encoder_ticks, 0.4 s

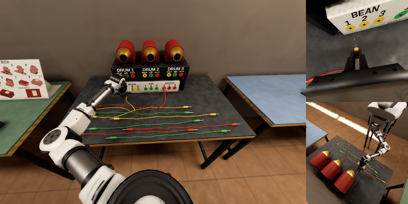R joints -61 82 84 89 -69 -70 -29, 886 154 854, 48 -1 -88, -2 -100 1, 12. Torso joints 585. Base. Head -4 44. Camera 252 -5 1381, 72 -5 -69, -6 -100 0
1357,2983,3008,3065,1264,1255,1720,12,585,0,0,2048,2007,2547

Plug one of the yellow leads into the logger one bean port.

1382,2988,3011,3023,1257,1269,1735,0,586,0,0,2048,2007,2547
